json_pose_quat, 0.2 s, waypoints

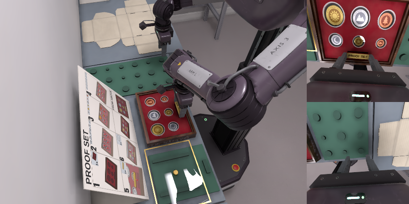R 223 -298 89, 0 0 -100, -15 -99 0, 49. L 274 4 49, 3 -1 -100, -16 -99 1, 69. Base. Camera 562 462 822, -21 -55 -81, -93 37 -1
{"right": {"position": [0.223, -0.298, 0.089], "rotation": [0.001, -0.997, 0.075, 0.001], "gripper": 0.049}, "left": {"position": [0.274, 0.004, 0.049], "rotation": [0.005, 0.997, -0.082, 0.013], "gripper": 0.069}, "base": [0.000, 0.000, 0.000]}

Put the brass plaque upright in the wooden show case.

{"right": {"position": [0.223, -0.298, 0.090]}, "left": {"position": [0.273, 0.003, 0.043], "rotation": [0.017, 0.996, -0.081, 0.043], "gripper": 0.060}}
